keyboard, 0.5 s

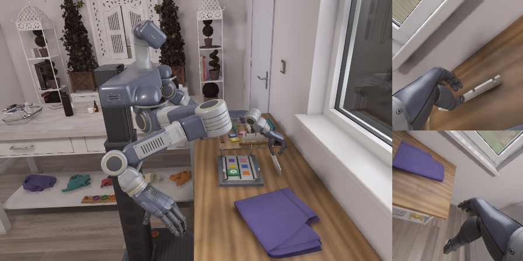R -124 555 602, 0 100 0, 96 0 -27, 96, tips 15 -12 123, 21 106 124, 4 106 125, -13 107 122, -28 104 102. L 381 675 1218, 6 100 0, -100 6 3, 16, tips 15 -31 125, 24 -63 126, 6 -63 125, -10 -40 66, -21 -39 59. Base. Camera 755, -2 40 92, 100 5 0

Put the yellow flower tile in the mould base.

L> a34 r36 w61 q2 j1 z46 thumb 0 19 0 index 0 -18 0 middle 0 -19 0
